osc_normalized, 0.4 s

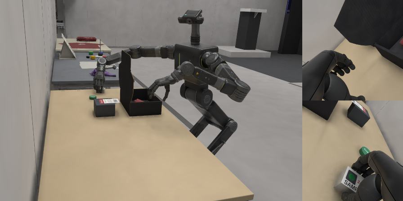R 558 -374 20, 8 15 -98, 48 86 18, 40, tips 15 18 124, 20 73 125, 3 72 125, -13 72 122, -28 69 109. L 500 287 153, 18 -10 -98, -85 49 -21, 60, tips 15 -9 124, 21 -85 126, 4 -84 125, -12 -85 121, -27 -86 110. Base. Camera 1296 1472 594, -51 -80 -31, -85 52 5

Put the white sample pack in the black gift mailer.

[-0.032, 0.010, 0.287, -0.001, 0.005, -0.014, 0.48, 0.000, 0.000, 0.000, 0.000, 0.000, 0.000, 0.000, 0.000, 0.000, 0.000, 0.000, 0.000, 0.000, 0.000, 0.000, 0.002, -0.001, -0.001, 0.000, 0.000, 0.000, -0.25, 0.000, 0.000, 0.000, 0.000, 0.000, 0.000, 0.000, 0.000, 0.000, 0.000, 0.000, 0.000, 0.000, 0.000, 0.000, 0.000, 0.000, 0.000]
